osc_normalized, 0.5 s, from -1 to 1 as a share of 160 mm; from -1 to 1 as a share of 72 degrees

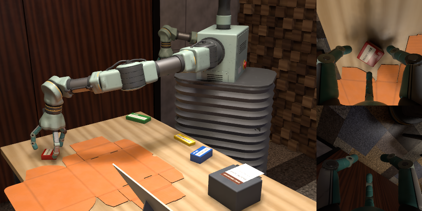R 471 -428 81, 0 0 -100, 38 92 0, 62, tips 0 -39 146, 33 20 147, -34 19 147. L 513 642 37, 16 7 -98, -9 -99 -9, 92, tips 0 54 147, 47 -27 147, -47 -27 147. Base. Camera -358 1634 657, 37 -86 -34, -92 -39 -1

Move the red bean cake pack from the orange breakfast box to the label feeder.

[0.000, 0.000, 0.000, 0.000, 0.000, 0.000, 0.13, 0.000, 0.000, 0.000, 0.000, 0.000, 0.000, 0.000, 0.000, 0.000, 0.001, -0.002, -0.052, 0.000, 0.000, 0.000, -0.31, 0.000, 0.000, 0.000, 0.000, 0.000, 0.000, 0.000, 0.000, 0.000, 0.000, 0.000, 0.000]
